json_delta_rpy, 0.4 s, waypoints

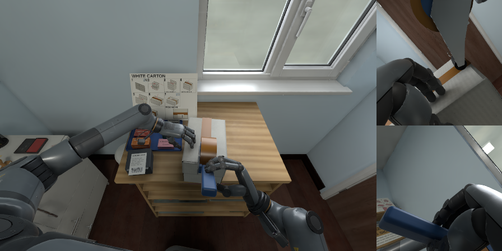R 318 -15 368, -4 100 0, 80 3 60, 17, tips 16 28 124, 25 59 124, 6 63 124, -15 68 120. L 521 91 196, 2 -42 -91, -4 90 -43, 45, tips 17 -16 124, 26 -78 125, 6 -77 124, -15 -78 121. Base. Camera 125 12 771, 66 11 -74, 16 -99 0

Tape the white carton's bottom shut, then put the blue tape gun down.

{"right": {"position": {"x": -22.5, "y": -0.8, "z": -4.5}, "rotation": {"roll": 0.0, "pitch": 0.4, "yaw": 0.2}, "grip": 0.00, "thumb": {"thumb_x": 10.6, "thumb_y": 34.0, "thumb_z": -14.0}, "index": {"index_x": -1.0, "index_y": -11.8, "index_z": -4.9}, "middle": {"middle_x": 0.0, "middle_y": -17.3, "middle_z": -8.8}, "ring": {"ring_x": -0.4, "ring_y": -7.3, "ring_z": -1.8}}, "left": {"position": {"x": 0.8, "y": 2.0, "z": -7.8}, "rotation": {"roll": 1.1, "pitch": 0.6, "yaw": 0.2}, "grip": 0.43, "thumb": {"thumb_x": 0.1, "thumb_y": -0.8, "thumb_z": 0.0}, "index": {"index_x": -0.1, "index_y": -0.3, "index_z": -0.4}, "middle": {"middle_x": 0.0, "middle_y": 7.1, "middle_z": -0.4}, "ring": {"ring_x": -0.3, "ring_y": 0.2, "ring_z": 0.0}}}
